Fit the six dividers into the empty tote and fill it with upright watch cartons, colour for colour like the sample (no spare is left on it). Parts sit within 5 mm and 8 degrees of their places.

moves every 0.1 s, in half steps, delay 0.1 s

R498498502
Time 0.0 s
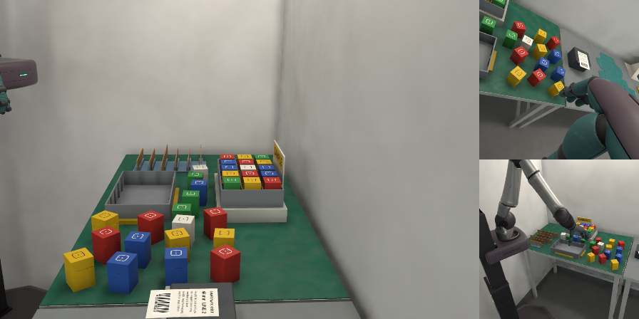C518 R363546496500600500593500464096t515488623i521606624m504606625r487607622l472604602e331426557

hold
Ri501500500r500489501l500498501
R498500500i502500500m501500500r500458494l502476507
Ri502500500m502500500r502437467l506446496
Rr503450448l507439468
Rl505462455
Rl501489465
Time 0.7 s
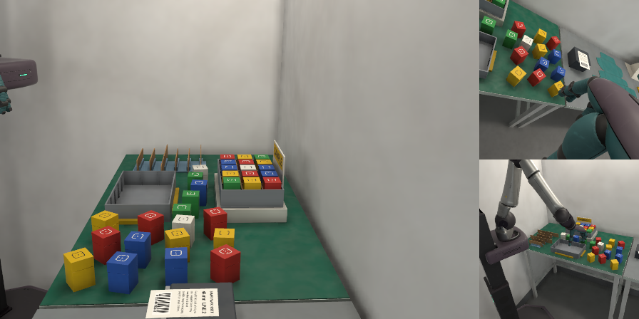C518 R363546496500600500593500464096t515488623i523605624m506606625r489543590l477549597e331426557

Rl500500486
Rr500500495l501500495
Rl501501496 B502497505
Rr500501497l500501497 B508490517
B516480533
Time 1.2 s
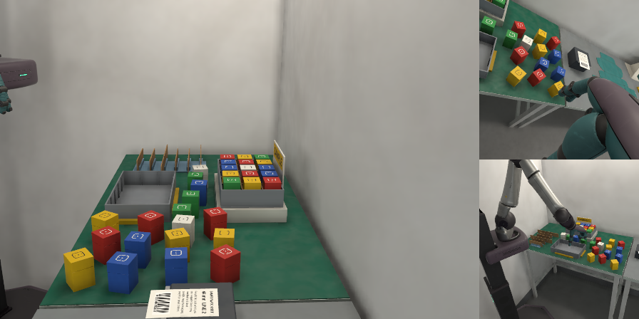C518 R364546496500600500594500465096t515488623i523606624m506606625r490540567l479538561e331426557

B524471547
B529465559
B533461566
B535459570
B535460568
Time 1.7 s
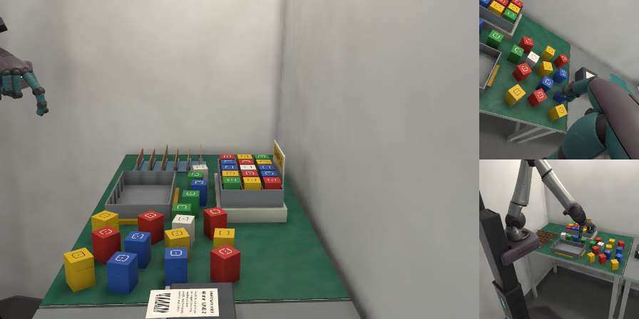C518 R387546491500600500598500482096t515488623i523606624m506606625r490541566l479539559e344426545

B531464563
B526470553
B519477540
B512486524
hold
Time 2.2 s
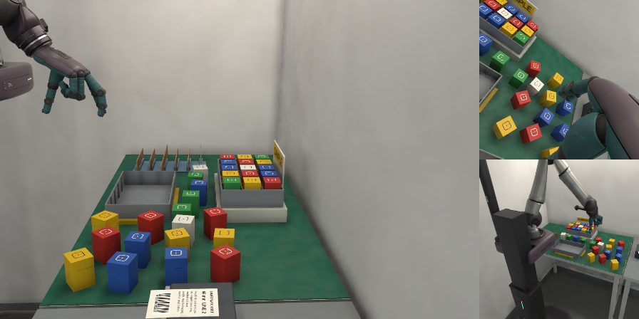C518 R416547491500600500600500504096t515488623i523606624m506606625r490541566l479539559e362426535

hold
R496498504
hold
hold
hold
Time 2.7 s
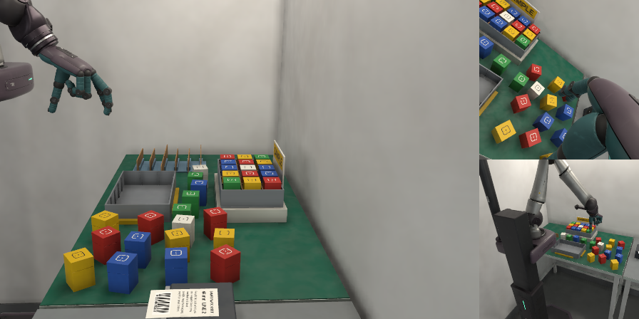C518 R417546492500600500600500505096t515488623i523606624m506606625r490541566l479539559e363426534

hold
hold
R505506522t500508501i500489501m500492500
R516512549t500512501i500485501m500488500
R528522584t500513501i501487500m500488500
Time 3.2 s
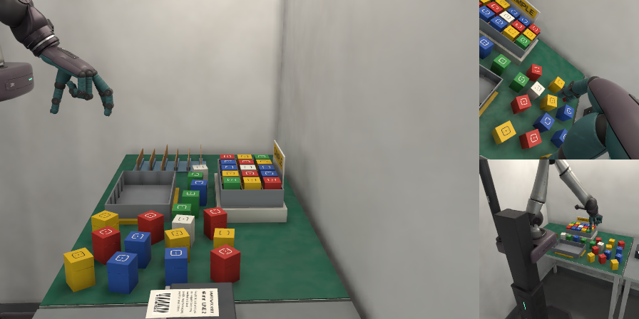C518 R418547493500600500600500505093t515492624i523598626m506602625r490541566l479539559e363426534

R537528606t500512500i501489500m500488500
R540532620t500513500i500488500m500488500
R544534626t500512500i500488500m500488500
R544534628t500512500i500488500m501488500
R542536628t500511500i500488500m501488500
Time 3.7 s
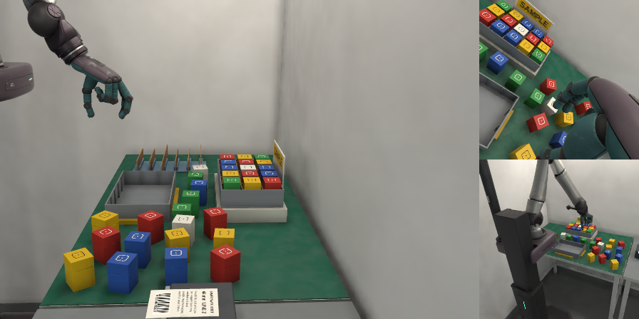C518 R426553515500600500600500505053t515512624i524578625m506582625r490541566l479539559e365426539

R542536628t500510500i500488500m500488500
R542536628t500509500i500488500m500488500
R544534628t500510500i500495500m500488500
R544534628t500510500i500495500m500494500
R544534628t500504500m500496500
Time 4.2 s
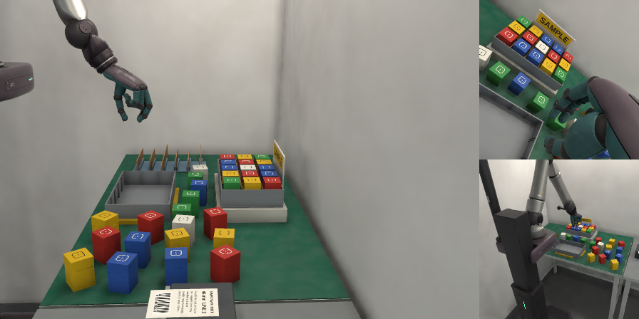C518 R436561542499600500600501506020t515528625i524563626m507563626r490541566l479539559e373429550

R544534628t500504500
R544534626500498498500t500504499i499497499m500496499r500500499
R544534626t500501500i500499500m500499500
R544536626t500501500i500501500
R544536626i500501500
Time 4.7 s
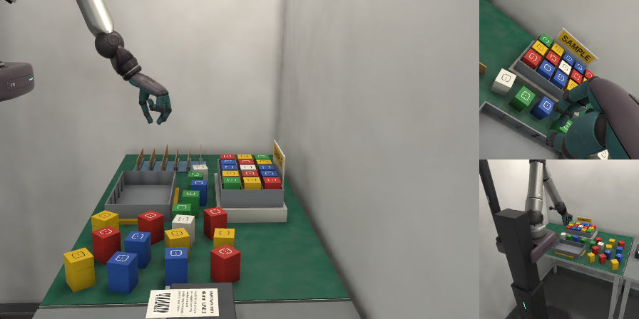C518 R445568569500600500600500506011t515533624i524559625m506559625r490541566l479539559e381436571

R544536628
R544534626
R544534626
R544536626
R544540624
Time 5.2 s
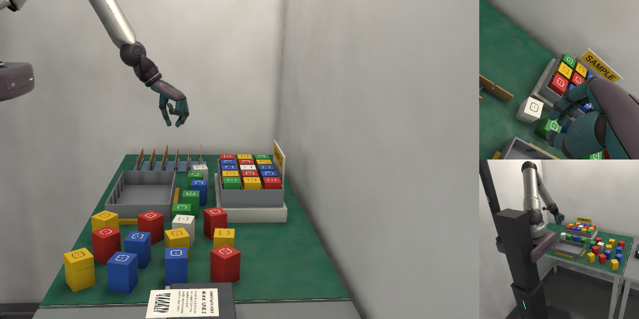C518 R455576595500600500600500507012t515533624i523560625m507560626r490540566l479539559e382447592

R542546622
R540554620
R540562616
R538570612
R537578608
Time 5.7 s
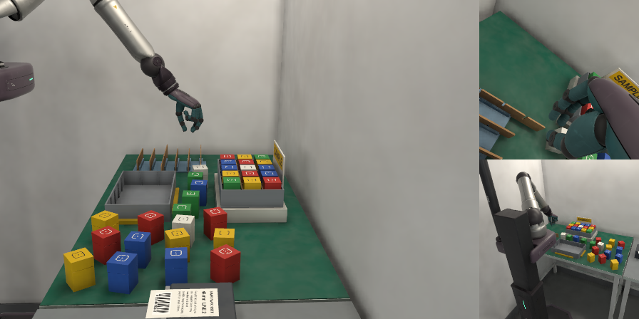C518 R464587620500600500600501507012t515533624i523560625m507560626r490540566l479539559e382463608

R535584600
R531586594
R524576579e509608528
R519562561
R510538537
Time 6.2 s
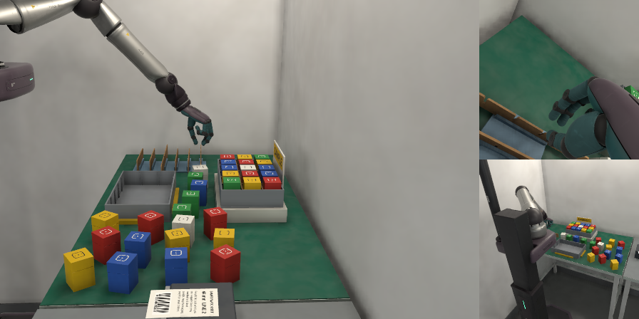C518 R471604640499600500600501507012t515533624i523560625m507560626r490540566l479539559e384487619

hold
hold
hold
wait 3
R498496496
hold
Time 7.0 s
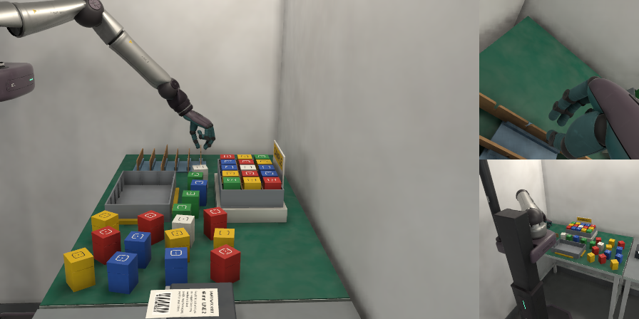C518 R472607644500600500600500507012t515533624i523560625m507560626r490540566l479539559e384494620

R498496496
hold
hold
R498520498500498500500
R496542498
R496558498
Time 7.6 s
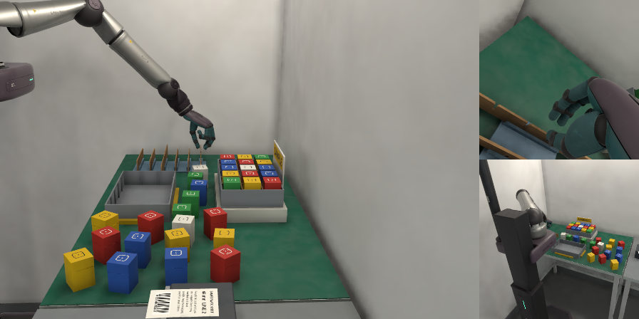C518 R472608644500600500600500507012t515533624i523560625m507560626r490540566l479539559e384494620

R496558498
R496540498
R496522496
hold
Rt500505500i500496500m500494500
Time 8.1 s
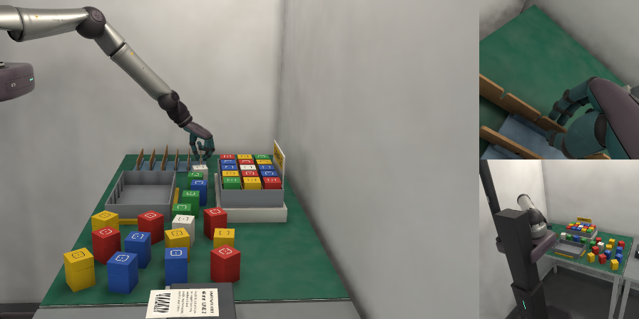C518 R472618644500600500600500507012t515533624i523560625m507560626r490540566l479539559e385503620

hold
Rt500505500i500496500m500494500
Rt500505500i500495500m500495500
R498494498t500503500m500498499
R498474498t500500499i500495500m500499499
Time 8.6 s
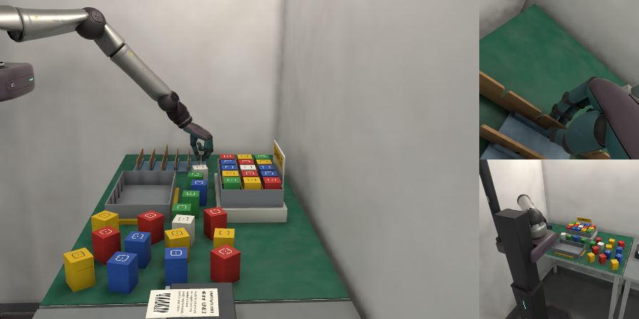C518 R472618643500600500600500507001t515538625i524555625m507554626r490540566l479539559e385503620

R498448498t500506498i500499499m499496498
R498416496t501511496i499498498m499494497r500500498l500501498
R495398488t501513496i499498498r500500497l501500497
R484408457i499496498l501501497
R472432422498500498500m500495498r500500497l501501498
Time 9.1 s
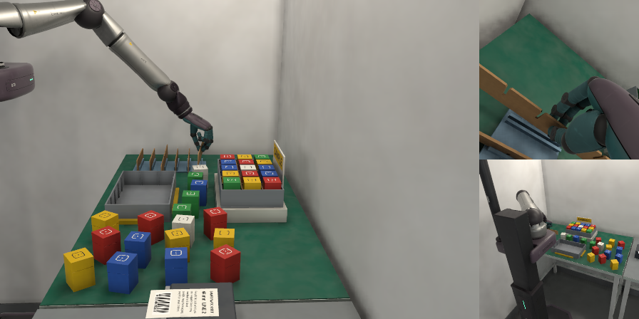C518 R472607643500600500600500507000t515540624i524554625m506553625r490541564l479539558e384493620

R461462394r500500497l501500498
R458482382498500498500l500500498
R456494378498500498500r500500497l500500498
R456498376498500498500
R454498376498500498500r500501497l500501498
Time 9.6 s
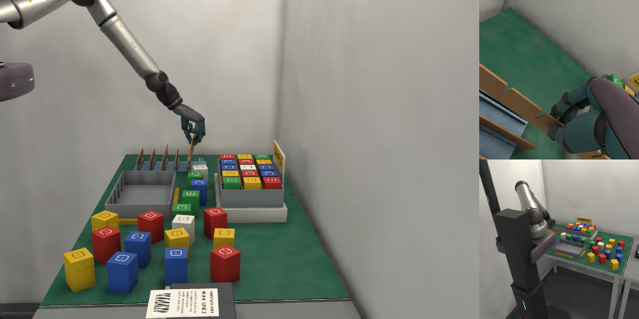C518 R465599624502600499600498507000t515540624i524554625m507553626r491540560l479540554e383477616

R454498376498500496500
R454500376
R456498378498500498500r499501499l500501499
R456498376498500498500e526488469
R456498376498500498500e528494469
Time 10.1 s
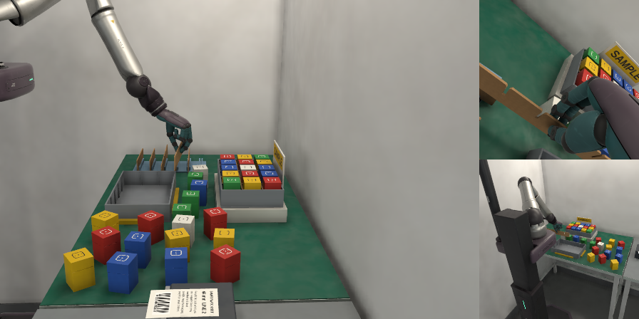C518 R457599598504600498600496507000t515540624i524554625m507553626r490541557l479541552e387471610

R454500376498500498500r500501499l500500499e532500468
R456500376498500496500e538504462
R456502378e542510458
R456506382498500498500e544516456
R463516402498500498500
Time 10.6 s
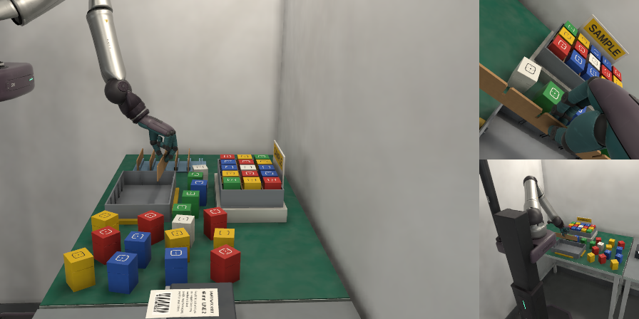C518 R448599573506600496600494508000t515540624i524554625m507553626r490543556l478542551e393471603

R472524426
R482520457
hold
hold
R498500496
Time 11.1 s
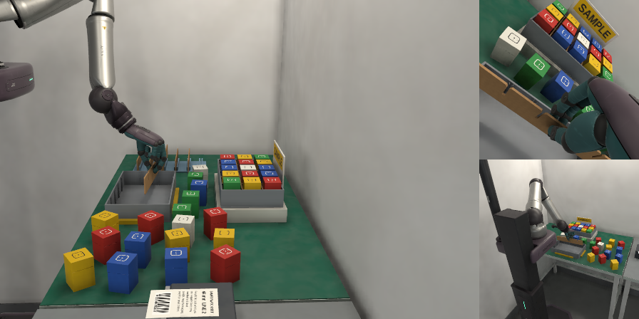C518 R443602559507600495599493508000t515540624i524554625m507553626r490543556l478542551e400476597

hold
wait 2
R500508498502494500500
R500514498502488500500
R500514496502488502500
hold
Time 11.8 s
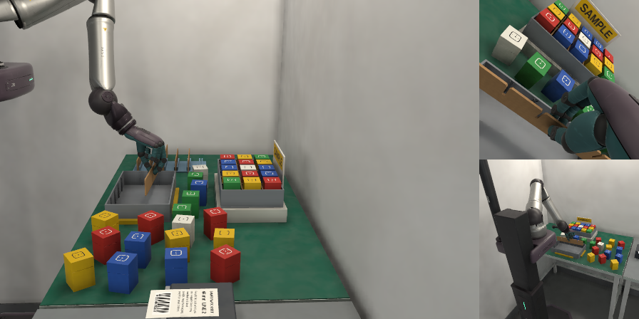C518 R443603559507600496599493510000t515540624i524554625m507553626r490543556l478542551e401478596

R498502498502498500500
hold
hold
hold
R498504498
R496508498
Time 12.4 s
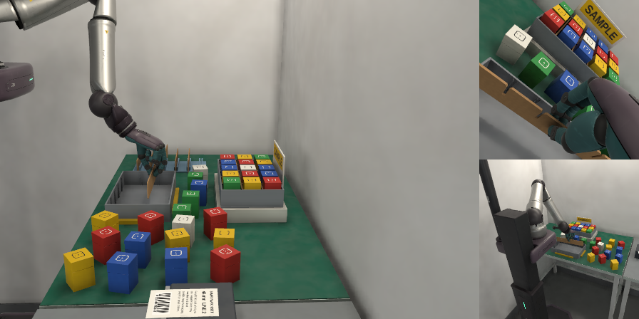C518 R443605559507600497599494513000t515540624i524554625m507553626r490543556l478542551e402479595

R496512498
R498512498
R498510502
R498506504
R498504504502500500500
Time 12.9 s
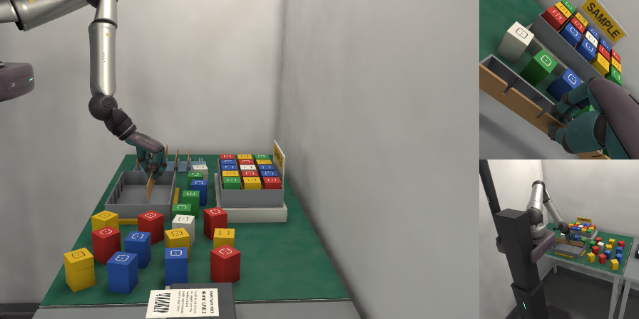C518 R443607559507600497599494513000t515540624i524554625m507553626r490543556l478542551e403481595

R498504500504500500500
R500506498506500500500
R500508498506500500500
R498508496506500500500
R498508496
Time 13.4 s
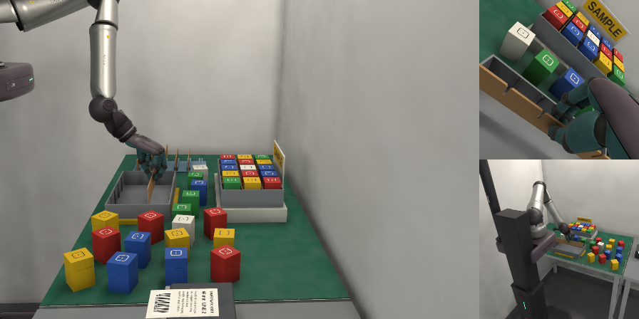C518 R443608559507600499599493513000t515540624i524554625m507553626r490543556l478542551e404482594

hold
R498502498
hold
hold
R498504498498500500500t502517493i498492497m499491495r500500501l501500501
R498510500496500500500t503527487i497487494m498486492
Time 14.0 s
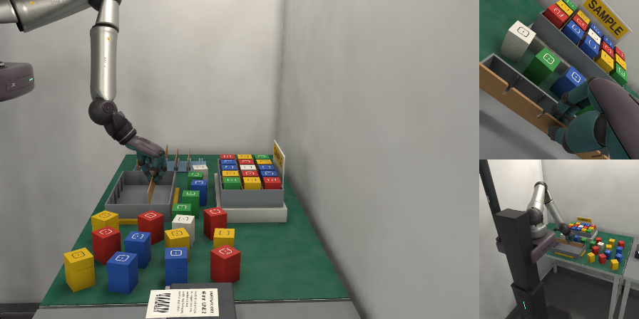C518 R443609559506600501599493513000t515540624i524554625m507553626r490543556l478542551e405483592

R498516500t504530486i497486494m498485492
R498520500m497485492r500501499
R498524500l500500499
R498524500m497485491
R498526500
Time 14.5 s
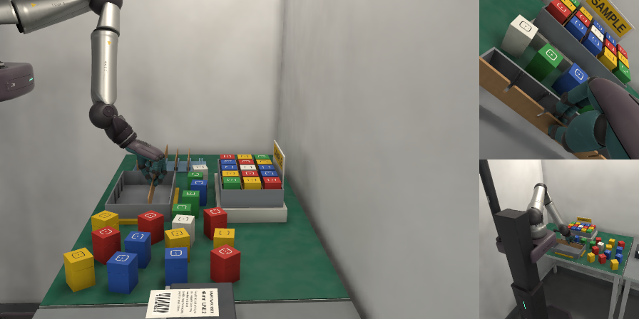C518 R443613559506600500599494513000t516541624i525553625m508553626r490543556l479542551e406486593

R498524500
R498524498e502530508
R498522498t502522490i496489495m500488493e502528506
R498516498t501508497i499496498m500496498
Rt500499500i501501500m499501500
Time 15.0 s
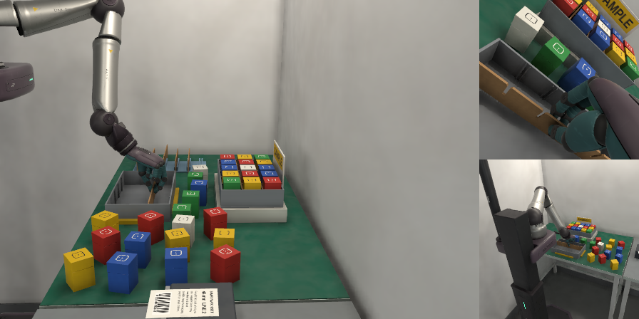C518 R443618559506600499599494513000t515541624i525554625m506553626r490543556l478542551e406492594

Rt500497500i501503500m499503500
Rt500496500i500505500m500505500
Rt500494500i499506500m500507500r500498503l500498504
Ri499504501m500505500r500499503l500499503
Rt500497500r500498506l501498506
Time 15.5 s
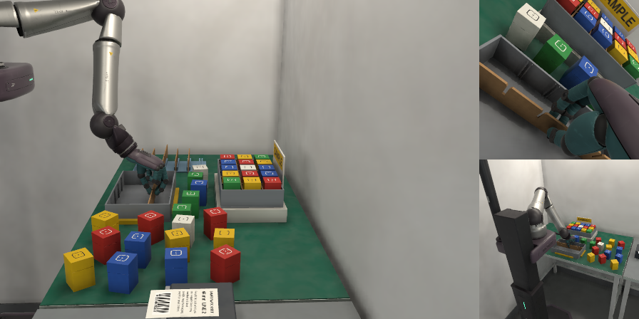C518 R443619559506600499599494513008t515536624i525559625m506558626r490543557l478541551e407493594

R498494498r500499504
R498472498l500500503
R498444502r500500502l500500502
R497420526r500500502l500500502
R495410554
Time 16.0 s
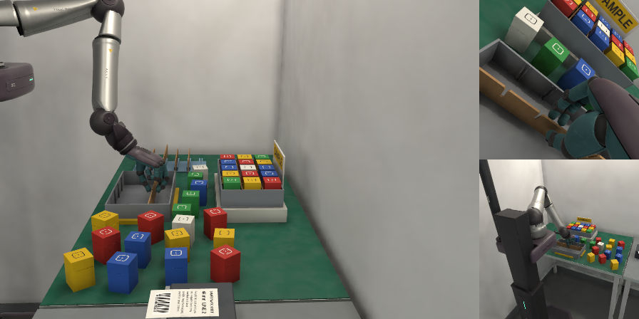C518 R443616559507600499599494513013t516533624i524561626m506561626r490541563l478540558e406489594

R493430590500502502500r500500502e435418551
R492460618e426444570
R491484636500504504500e422470578
R491494644r500499501e420484578
R491498646502504504500e416490576
